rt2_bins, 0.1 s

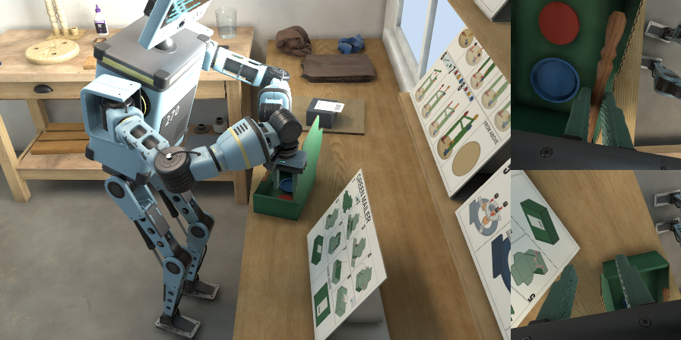R 564 -246 1038, -2 4 -100, -100 1 2, 44. L 433 11 908, -1 0 -100, -100 0 1, 13. Base. Camera 916 -1368 1938, -30 76 -58, 94 34 -4

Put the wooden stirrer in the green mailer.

0 128 128 128 128 128 128 153 129 126 107 128 128 128 239 128 128 128
